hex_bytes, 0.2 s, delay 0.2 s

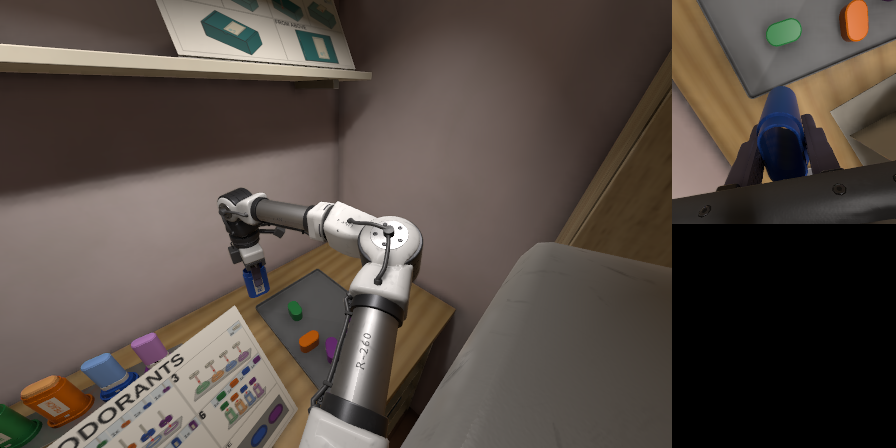R -225 447 465, 0 100 0, 56 0 -83, 35. Base. Head -42 31. Camera 654, 0 51 86, 100 0 0

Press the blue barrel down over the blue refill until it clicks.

5437AB808800800800C67800800800800800
